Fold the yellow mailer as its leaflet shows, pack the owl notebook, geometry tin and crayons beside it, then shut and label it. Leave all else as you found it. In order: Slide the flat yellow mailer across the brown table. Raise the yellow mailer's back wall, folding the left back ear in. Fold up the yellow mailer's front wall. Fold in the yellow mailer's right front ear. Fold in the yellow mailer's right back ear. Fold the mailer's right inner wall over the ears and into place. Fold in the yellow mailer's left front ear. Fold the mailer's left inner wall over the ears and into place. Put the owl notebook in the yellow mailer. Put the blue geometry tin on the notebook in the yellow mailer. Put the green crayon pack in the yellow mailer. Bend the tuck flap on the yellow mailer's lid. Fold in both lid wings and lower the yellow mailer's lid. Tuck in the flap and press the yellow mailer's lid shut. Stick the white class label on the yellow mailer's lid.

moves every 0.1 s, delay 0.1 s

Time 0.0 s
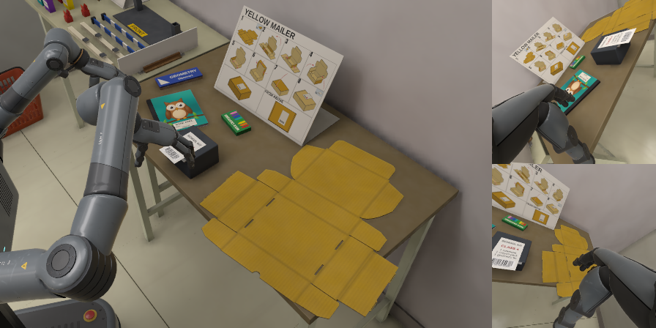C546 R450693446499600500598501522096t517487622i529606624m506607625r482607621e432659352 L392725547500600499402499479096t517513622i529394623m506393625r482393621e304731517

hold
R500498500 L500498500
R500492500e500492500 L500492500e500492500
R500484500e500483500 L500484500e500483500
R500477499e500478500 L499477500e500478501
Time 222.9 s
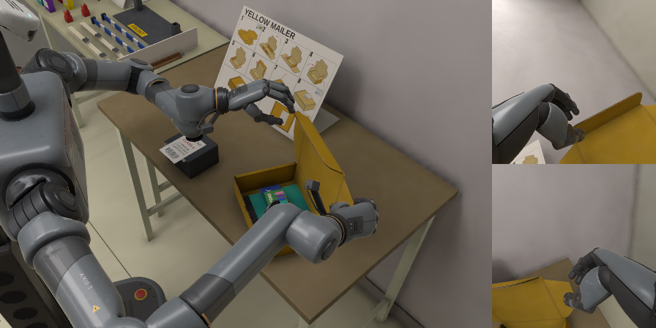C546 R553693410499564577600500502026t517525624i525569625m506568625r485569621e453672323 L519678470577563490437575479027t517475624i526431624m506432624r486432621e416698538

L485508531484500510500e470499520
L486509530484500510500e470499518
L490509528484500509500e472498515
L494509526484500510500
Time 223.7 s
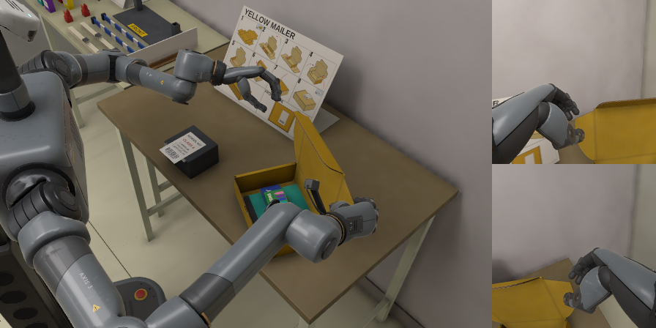C546 R553693410499564577600500502026t517525624i525569625m506568625r485569621e453672323 L516687490555570455419533453027t517475624i526431624m506432624r485431621e400695548

L523510510485500511500
L524511509485500511500
L524510508486500510500
L521509507487500509500e515493497
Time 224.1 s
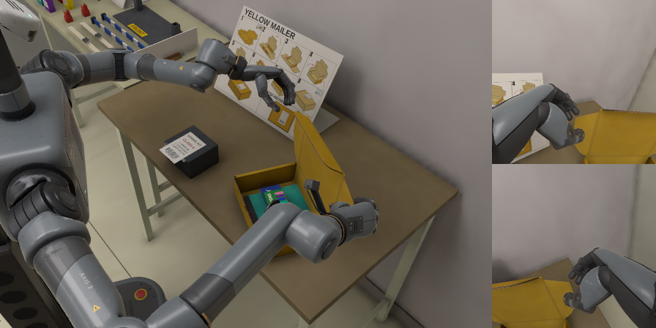C546 R553693410499564577600500501026t517525624i525569625m506568625r485569621e453672323 L525691493544567441415511449027t517475624i526431624m506432624r485431621e405694547

L512505505492500506500
hold
hold
hold
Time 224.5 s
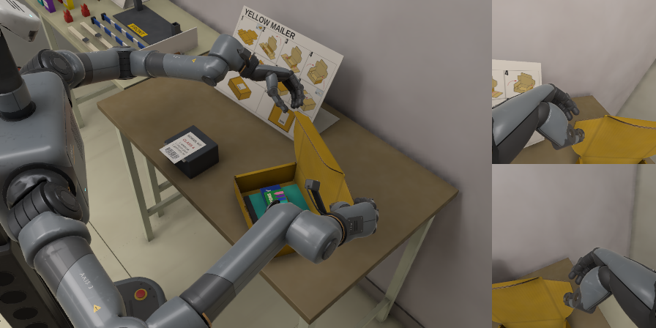C546 R553693410499564576600500502026t517525624i525569625m506568625r485569621e453672323 L529692494539564434414500448027t517475624i526431624m506432624r485431621e409692546

R502504507500499500500 L502506496
R503509514 L505511491500499500500
R503513517500499500500 L508514488
R501513517 L508513488
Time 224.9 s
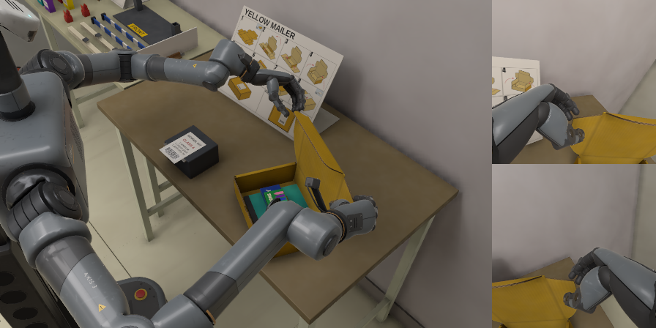C546 R553696414498564577600500503026t517525624i525569625m506568625r485569621e455674325 L530695492540564435415500448027t517475624i526431624m506432624r485431621e410694545

R499512516 L507512488
R499511513 L506510489
R499507508 L504506493
hold
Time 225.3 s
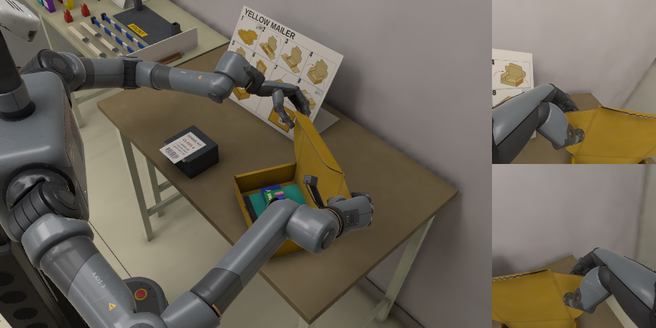C546 R554701420498564577600500503026t517525624i525569625m506568625r485569621e457679329 L534701487540564435415500447027t517475624i526431624m506432624r485431621e413697540

hold
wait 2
Rt500503500i500496500m500497500r500497500 Lt500496500i500502500m500502500r500503500
Rt500505500i499494500m500494500r500495500 Lt500494500i500504500m500505500r500506500
Rt500505500r500495500
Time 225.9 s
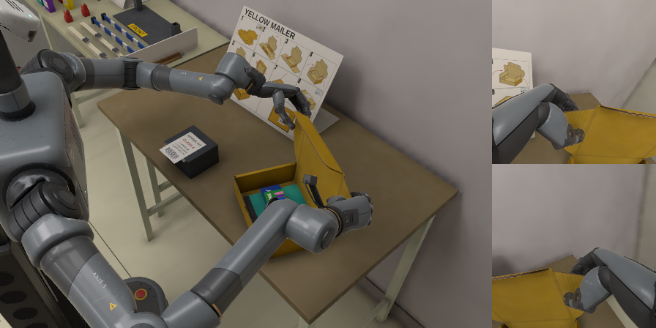C546 R553701420498564577600500503023t517527624i525567625m506567625r486568621e457679329 L534701487540564435415500447024t517473624i525432624m506433624r486433621e413697540

Rt500504500i499494500m500494500r500495500 Lt500495500i500504500m500505500r501506500
Rt500504500i499494500m500494500r500494500 Lt500496500i500504500m500505500r501506500
Rt500504500i499494500m500494500r501494500 Lt500496500i500504500m500505500r501506500
Rt500504500i499493500m500494500r501494500 Lt500496500i500504500m500505500r501506499
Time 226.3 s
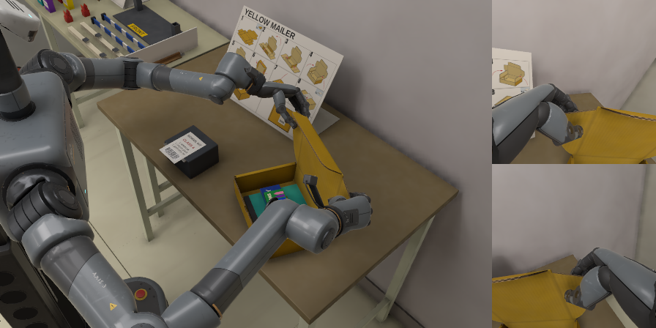C546 R553701420498564577600500503012t517531624i525560625m506560625r486562621e457679329 L534701487540564435415500447014t517468624i525437624m506438624r486439622e413697540

Rt500504500i499493500m500494500r501494500 Lt500495500i500504500m500505500r501506499
Rt500504500m500494499r501494499 Lt500499500i500504500m500505500r500501499
Rt500501500i500497499m500499499r500498499 Lt500501500i500504500m500505500
Rt501506498i500496498m500499499r500498499 Li500505500m500505500
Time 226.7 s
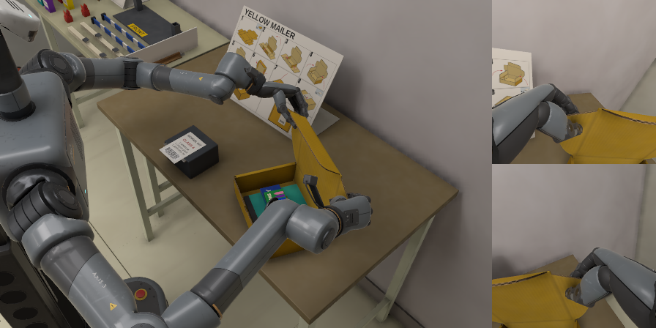C546 R553701420498564576600500503001t517535624i524553625m506554625r487556622e457679329 L534701487540564435415500447005t516465624i525441625m506444625r487444621e413697540

Rt501511496i500495497m500498498 Li500505500m500501500
Rt501514495i499494497m500496498 Li500505500
Rt501512496 Lt501493498i500501499m500502499
Rt502512496i499493498r500497499 Lt501489497i500502498m500504498
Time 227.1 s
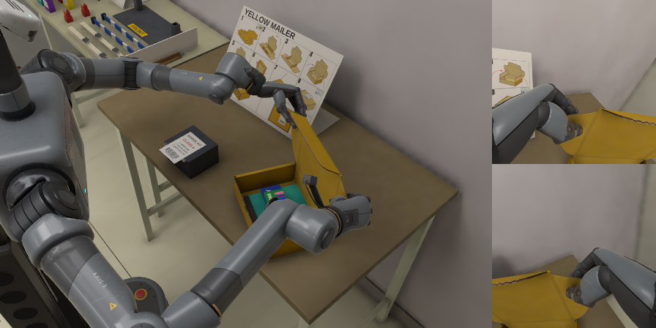C546 R553701421498564576600500503000t517537623i524551624m506553624r487556621e457679329 L534701487540564435415500447003t516466624i524447625m506446625r487443621e413697540

Lt502485495i500504497m500505497r500501500
R499500499500501500500 L499500500500499500500t501487496
R495501498501508500500 L495500498499492499500m500506497r500502499
R489501498502515500500e487509492 L490500496499485499500m500506498r500503499
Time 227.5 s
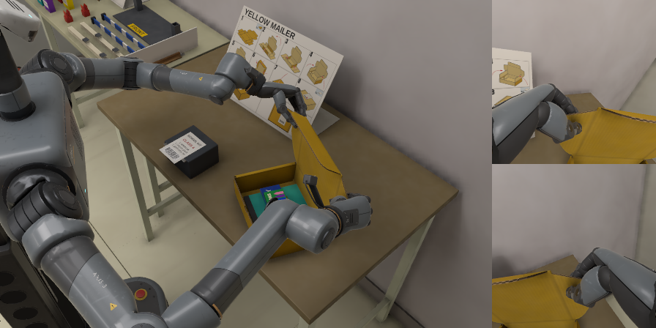C546 R553701420499564577600500501000t517537623i524551625m506553624r487555621e456680328 L534701487542564436416500446000t516463623i524448623m506446625r487443621e413699539

R486500498502518500500 L488500495499482499500
R486501499503518500500 L488501494498481498500t502489496i500503499
R485502501504518500500 L488502492497481497500
R483503502504518499500 L487503489497482497500e501517483
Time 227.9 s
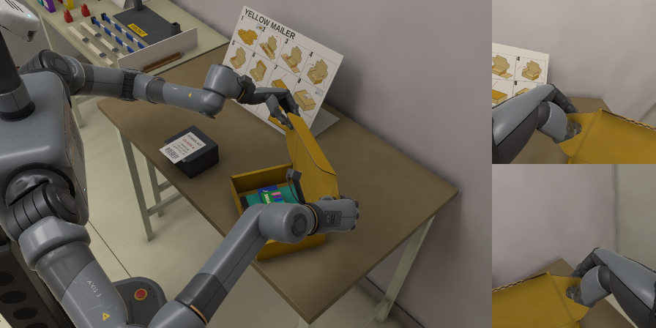C546 R548701419520562576597500475000t516537623i524550625m506553624r487557622e450689327 L529700485559561448434501425000t516463623i524448623m506446625r486442621e411708533

R481504503505518500500 L486503487496483498500
R481504505506518501500 L486504486494483498500
R483505506507516503500e495522512 L488504486493484499500
R485505506507514505500 L491505487492486500500
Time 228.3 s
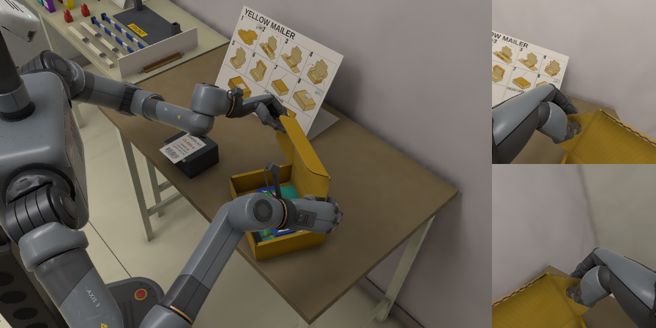C546 R542701419541556572586502449000t516537623i524551625m506553624r487556621e446700330 L523701481574556462456497410000t516462623i524448623m506446625r487443621e412714525

R490504505505508504500 L495504490494492501500
hold
hold
hold
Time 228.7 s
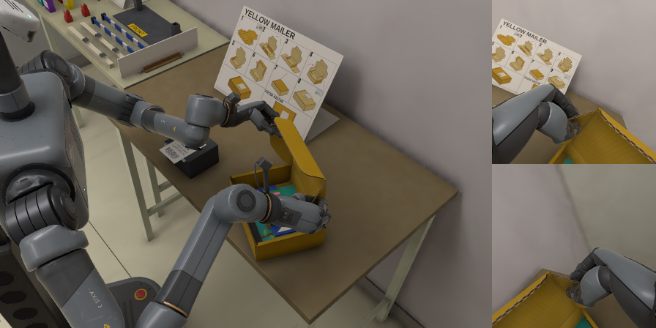C546 R539702420546554570580508441000t517537623i524551625m506553624r487555621e445703332 L521701479577554467466491406000t516462623i524448623m506446625r487444620e413716521

R496503506504504504500t501506498i500496498m500498499r500499500 L500503494495496501500t501495498i500502499m500503498r500501500
R492504509507509507500t499500500i500499500m500500501r500501500 L499504489491491502500t499500500i500501500m500501500r500499500
R491505510508510508500t500499500i500501500m500501500 L498504487489490502500t500501500i500499500m500499500
R491505510508510508500t500498500i500501500m500502500r500502500 L498505487488490502500t500501500i500498500m500498500r500498500
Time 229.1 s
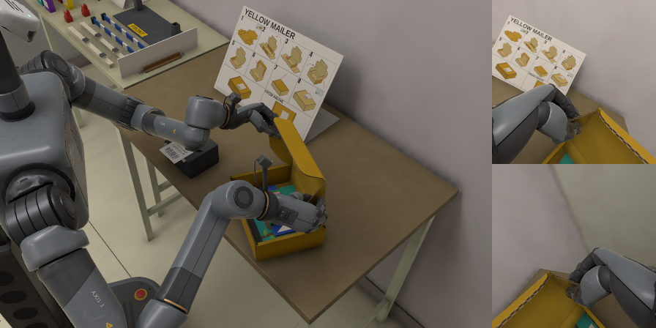C546 R537702421549553570575515436000t517536623i524553625m506554624r487555621e446706335 L520702478579553469473485405000t516463623i524447623m506446625r487444620e415717517

R492505509509510509500i500501499m500502499r500503500 L498505489488490503500t500502500i500498500m500498500r500497500e507503480
R493504508509510510500t500498500i500501499m500502500r500503500 L499504491488491503500t500502500i500498500m500498500r500497500e507502482
R494504506509509510500t501495500i501508499m500506500r500505499 L499504492488491503500t501505500i500495500m500494499r500495500e505503481
R494504506509508510500t501494500i501509499m500505499r499506499 L498504493487491503500t501505500i501494500e504504480
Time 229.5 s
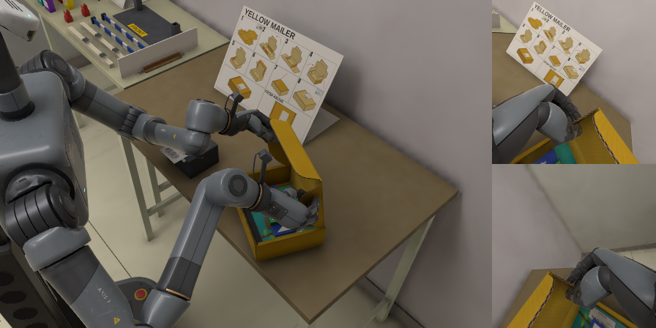C546 R534703423555550567559534427009t516533623i524557625m506559625r486559621e447711344 L518703474583550474491466407009t516467623i524443624m506440626r486441620e418720506

R494503505509508509500t501495500i501508499m500504499 L497503493488492503500t501504500i501493500m500496498r500497500e504503482
R494501503508508508500t500499500i500502500r500503500 L497502494489493502500t501500500i500497501r500499500
R496501503505504505500t500503500i500498500 L499501496493496501500t500498500m500501500
Rr500499500
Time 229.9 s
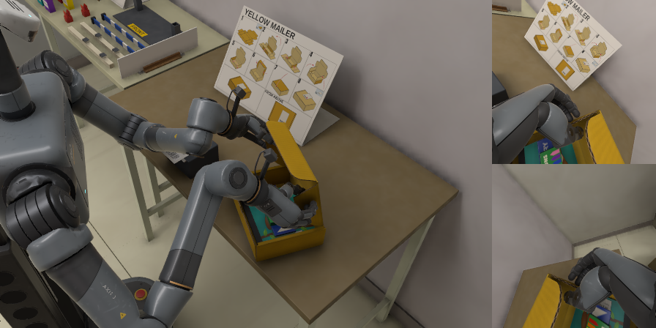C546 R532704424557548567546548426021t517528623i525565624m506565624r486566621e448714348 L517703472584548476503452413018t517471623i525437624m506436624r486435621e419721501

R499501502500500501500i500498500m500498500r500498500 Li500501500r500502500
Rm500497499r500497500 Lm500502500r500502500
Rr500496500 Lt500498500i500502500m500501500r500501500
Rm500496499r500496500 Lt501494499i500504499m500502499r500502499
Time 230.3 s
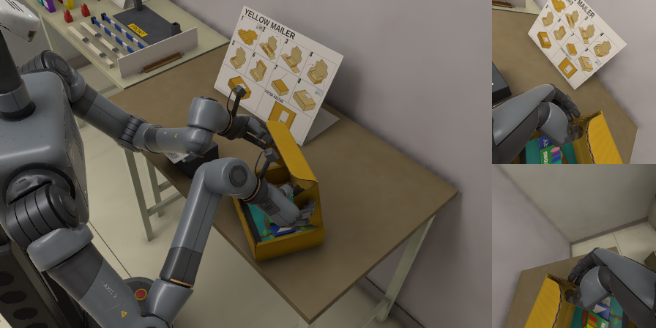C546 R531704424557548566544550425016t517531623i525562624m506565624r486565621e448714349 L517703472584548476504450414016t517469623i525437625m506436625r486436621e419721500

Rm500496500r500496499
Rt500503499i500499500m500499500r500498499
Rt500506498i500497499r500498499 Lr500501500
Rt500507498 Lt501493498i500503499m500504499
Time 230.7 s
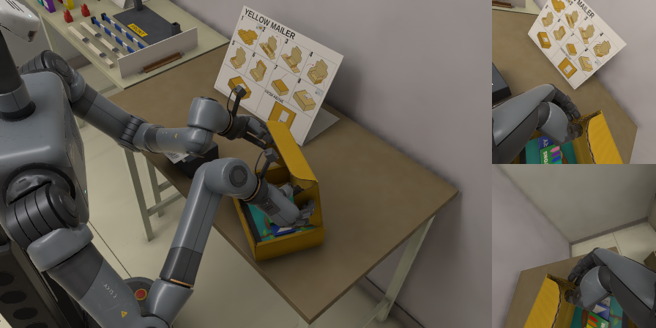C546 R531704424557549566544550425015t517531623i525562624m506564625r486564621e448714349 L517703472584548476504450413012t517467623i525440624m506436625r486435621e419721500

Rt500506498i500497499 Lt501492498i500504499r500502499
R495503500501500500500t501506498m500498499 L496503497m500505499r500503499
R486509497502500499500t501506499i500497500m500497499 L487509495499501499500t501492498i500504499m500506498
R480514494503500498500t501506499i500497499e472515494 L480514494498501497500i500504499
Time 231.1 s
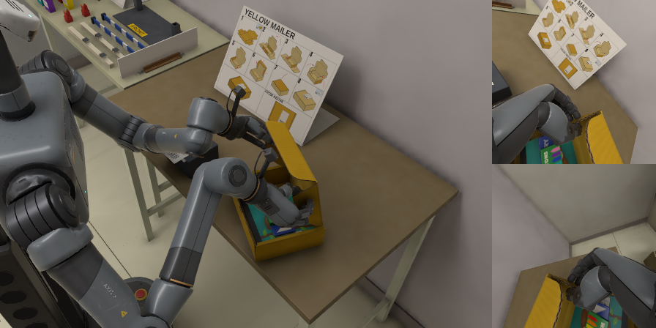C546 R531704424557549566544550425010t517535622i525560624m506565625r486565621e448715349 L516704471584548476504450413009t517464622i525441624m506435625r486434621e418721500

R478517493504500498500t501507499i500497499m500496499e464520499 L478517494498501496500t501492498m500507498
R479519495504499497500t501508498i500496499r500496499e458521500 L480519494499502495500
R481522495503498495500i500497499m500495498e454518499 L483522495500502494500
R484524495502497493500m500494497e451515497 L485524496502503493500e464513505
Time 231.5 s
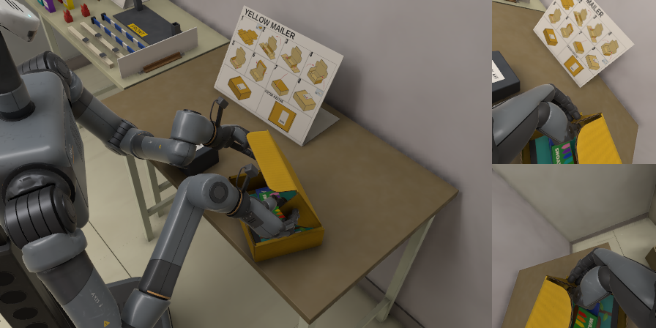C546 R521711421560542568547551428008t517537622i525558623m506565625r486564621e428724347 L507711469587542475500450413008t516463622i524443623m506435625r486436621e404728504

R486525495500495490500m500493497e453508492 L486525497505505492500e460513502
R489523495497494488500 L489523499508507492500e462509504
R492520496495492488500 L492520500510508493500t504493498m500508496e466505506
R495515498495493491500 L494515500509507495500e476503505
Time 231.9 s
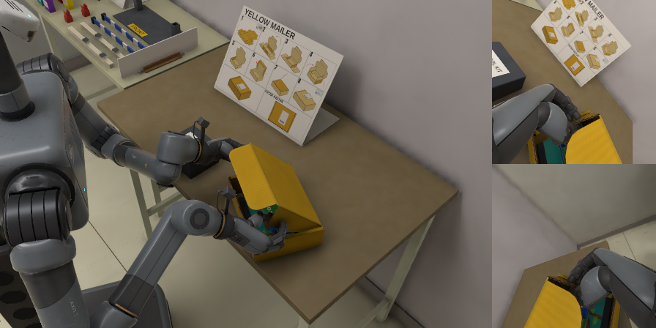C546 R516719418562535570557542429007t516538622i524558623m506565624r486562620e414725344 L502719469590535474490458410007t515463622i524443623m506435625r486438620e392731504

R497509499498496496500
L500503500
Lt501493498m500505499
L500502500
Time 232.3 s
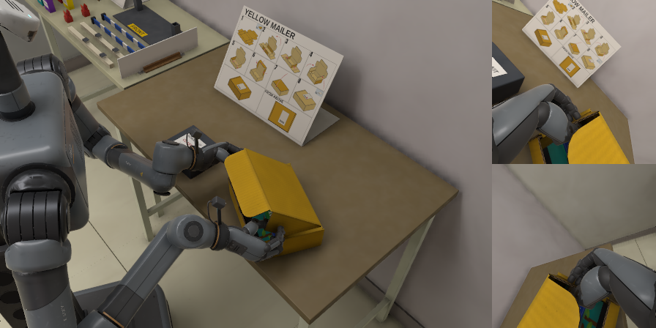C546 R515722417561532572564533431007t517538622i525558623m506564624r486561620e409724340 L500722468590532472483467407007t517464622i524443624m506437624r486438620e386732506

R500505500t502513496i499493498m500493498r500499500
R500510500t503518492i499490496m500492497r500498500
R500511500t503519492i499490496m500492497
R500511501t503520492i499490496m500492497r500498500
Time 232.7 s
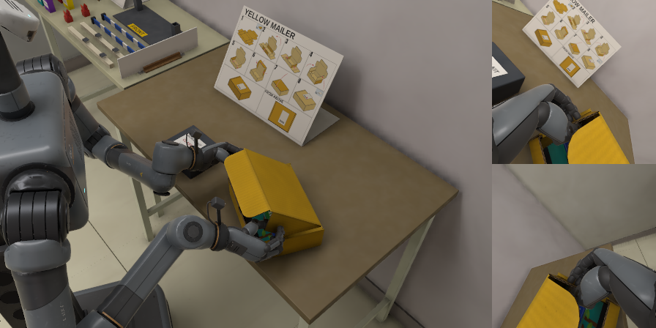C546 R515722417562532572565532431005t517539621i524557623m506563624r486560620e409724340 L500722468590533472483467407007t517464622i524443624m506437624r486438620e386732506

Rt502520491i499490496
R500511500
hold
Lt501496499i500501500m500503499
Lt500499500i500499500m500499500
Lt500501500r500499500
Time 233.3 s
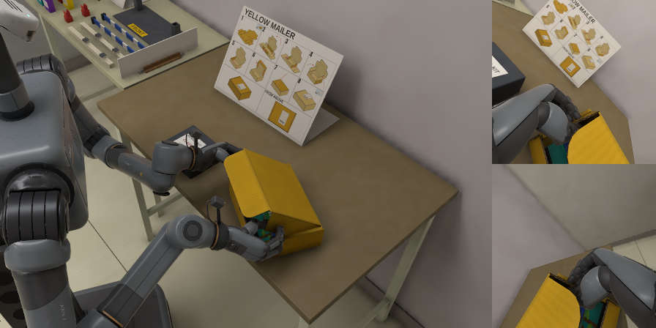C546 R515723417562532571564531430004t517539621i524557623m506563624r486560620e409724341 L500722468590533472483466407008t517465623i524443624m506437624r486438620e386732505

Lt500501500i500498500m500498500r500498500
Lt500502500i500498500m500497500r500497500
Lt500502500i500497500m500497500r500495500
Lt500509500i501490500m500493500r499492501
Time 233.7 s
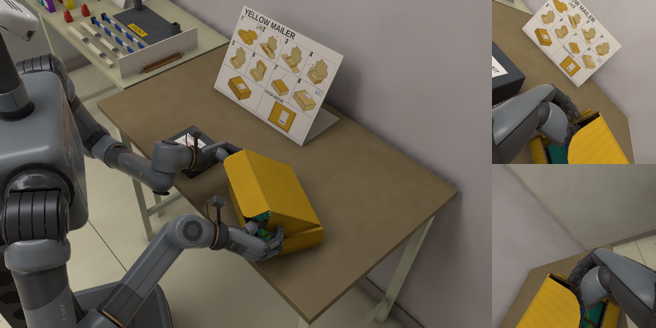C546 R515723417562532571564531430004t517539621i524557623m506563624r486560620e409724341 L500722468590533471483466408014t517468623i525440624m506434624r486437619e386732506

Lt500510500i501490501m500495500r499490502
Lt500508501r499488502
Lr499488502
Li500499500r499488501
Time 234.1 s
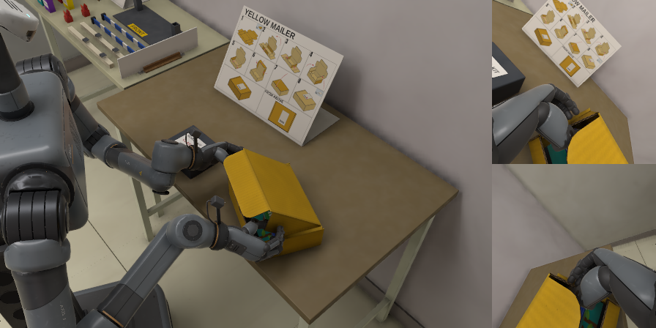C546 R515723417562532571564531430004t517539621i524557623m506563624r486560620e409724341 L500722468590532471482466408031t517477624i526430625m506429624r485430620e386732506

Li500499500
Lr499490501
R500511500 Lr499493501
Lr499494502
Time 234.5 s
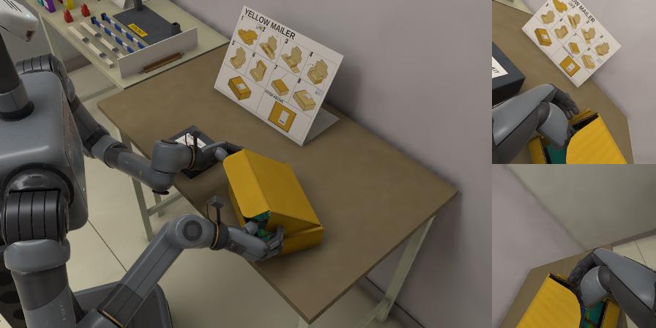C546 R515723417562532571564531430003t517540620i524556623m506562624r486559620e409724341 L500722469590533471483466408031t517477624i526430625m506429624r485422621e386732506

L501500500504502499500r500503501e495500499
L497496500511504496500r501508500e488501500
L494494500515506495500e488499508
L494494500516507495500
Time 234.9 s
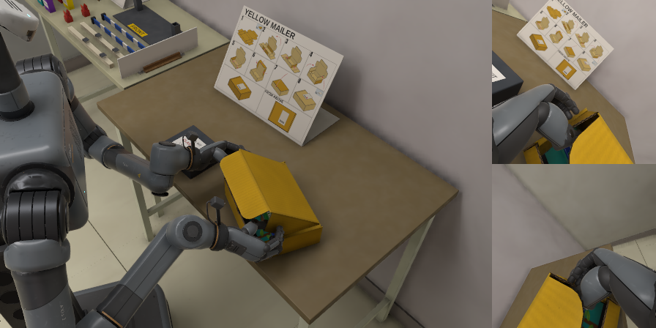C546 R515723417562532572565531430002t517540621i524556623m506562624r486559620e409724340 L498721469590532471478477405031t517477624i526430625m506429624r485426622e384732506

L493493500515508495500
L490492499512508496500r500501500
L488491499508507497500
L489490500504506498500
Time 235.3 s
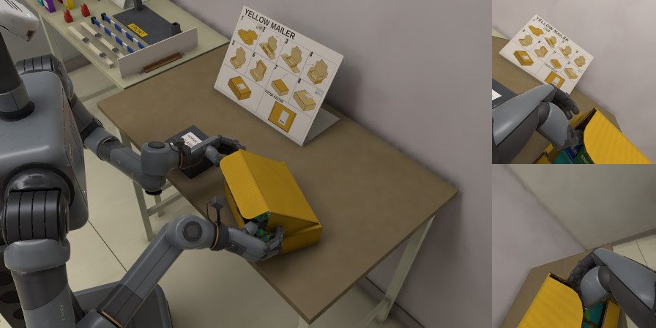C546 R515723417562532572565531430002t517540621i524556623m506562624r486559620e409724340 L493717468588532466465499406031t517477624i526430625m506429624r485429621e378729515

L490492504501506500500
L492495512500505500500e487490520
L494495518502506500500e486485526
L496493521504509501500e484478533
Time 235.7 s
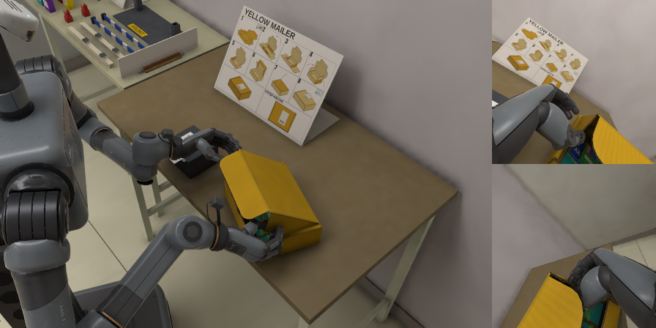C546 R515723417562532572565532430002t517540621i524556623m506562624r486559620e409724340 L489714473585533459457501410031t517477624i526430625m506429624r485429621e373725524

L498492517507512501500e489474534
L503491508511514501500
L507491501512514501500
L508491498512513501500
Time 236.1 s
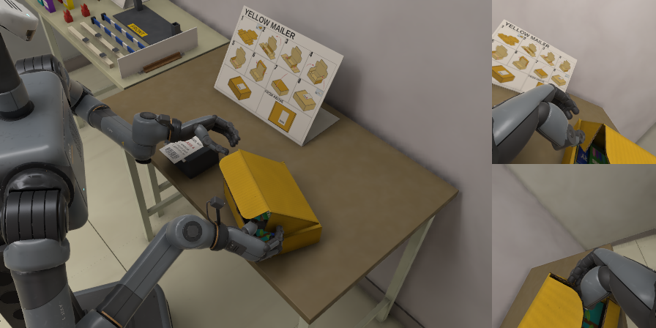C546 R515723418562532572565531430002t517540621i524556623m506562624r486559620e409724340 L488711477577539449441511420031t517477624i526430625m506429624r485429621e370716535

L507491497513513501500
L507491497513514501500
L508492498512514501500e513470523
L508492498512513501500e514468521
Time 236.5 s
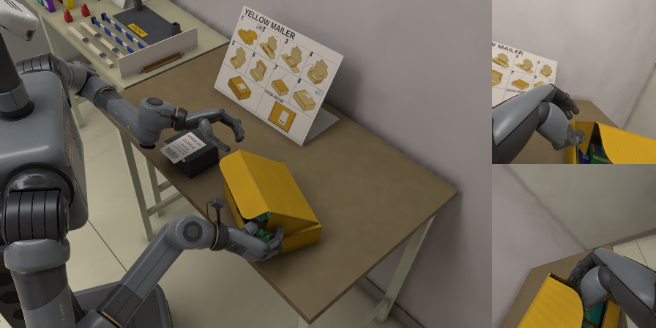C546 R515723417562532572565531430002t517540621i524556623m506562624r486559620e409724340 L491707476563552443424526440031t517477624i526430625m506429624r485429621e376702547

L508491497513513501500e514468518
L507491496513514501500e514467516
L507491495512514501500e514467514
L507491494512514501500e515466512
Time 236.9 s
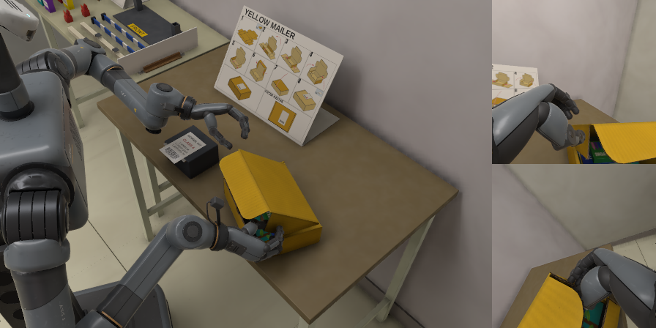C546 R515723417562532572565532431002t517540621i524556623m506562624r486559620e409724340 L492704474552562442415534460031t517477624i526430625m506429624r485429621e381692553

L506491494512513501500e515465510
L505490493512513501500
L505489492513514501500
L505490492513514501500
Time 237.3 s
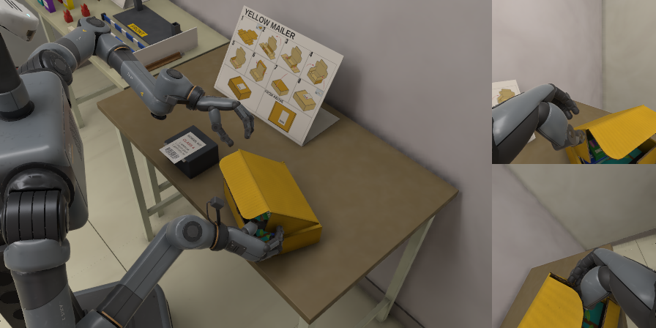C546 R515723417562532572565531430002t517540621i524556623m506562624r486559620e409724340 L494699471538575446408538489031t517477624i526430625m506429624r485429621e390673558

L505490492512513501500
L505491492511512501500
L505493495509509500500
L503497498504505500500
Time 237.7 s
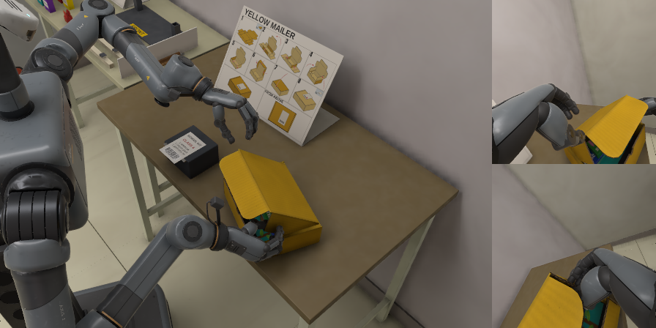C546 R515723417562532572565532430002t517540621i524556623m506562624r486559620e409724340 L495695468529584453408538512031t517477624i526430625m506429624r485429621e396661558

hold
hold
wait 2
L502501499
L503502499
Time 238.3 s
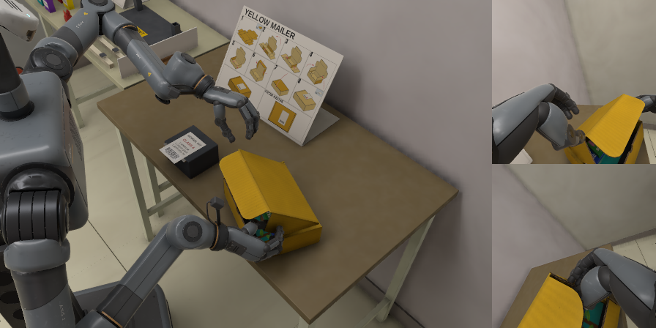C546 R515723417562532572565532431002t517540621i524556623m506562624r486559620e409724340 L495695468528584453408538513031t517477624i526430625m506429624r485429621e396660558

L504502499
hold
hold
L505501486505497504500t500501500i500499500m500499500r500499500
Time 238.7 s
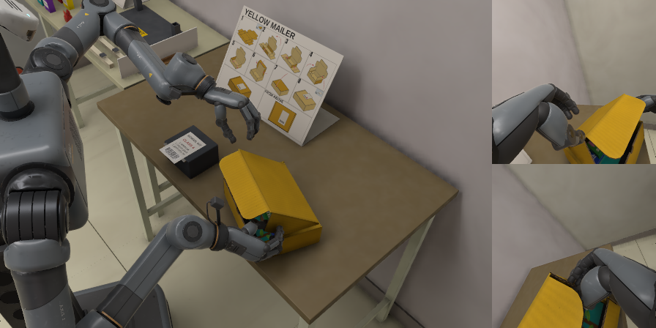C546 R515723417562532572565532431002t517540621i524556623m506562624r486559620e409724340 L496696468528584453408538513031t517477624i526430625m506429624r485429621e396661558

L508502472509494508500t500506500i501493500m500493500r499494500
L510502463511492509500t500509500i501491500m500491500r499491500e553495481
L511503462512492510500
L511502462512492510500
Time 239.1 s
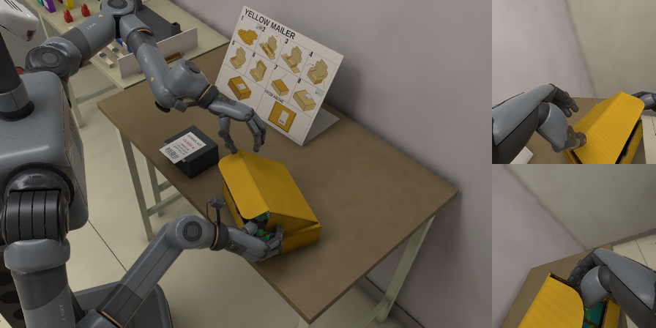C546 R515723417562532572565532431002t517540620i524556623m506561624r486559620e409724340 L499697454520593469403524508047t516485624i526421625m506421624r485421621e417659549

L510502463512492510500
L510502463512492510500
L510503463512492510500
L510504466511493509500e535485452
